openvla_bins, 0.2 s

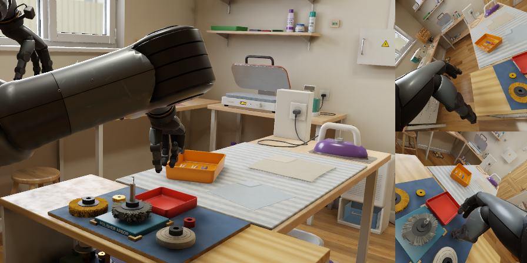R -82 77 1059, -4 98 19, 32 -16 93, 39, tips 17 19 123, 26 75 124, 6 75 124, -13 40 66. L -423 -144 1138, -4 98 19, -30 17 -94, 96, tips 17 13 122, 29 -106 123, 6 -107 125, -18 -107 121. Camera 1291, 4 -98 -19

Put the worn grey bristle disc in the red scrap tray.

95 130 128 128 128 128 103 128 128 128 128 128 128 128 128 128 128 128 128 128 128 128 128 128 128 255 128 128 128 128 128 128 128 128 128 128 128 128
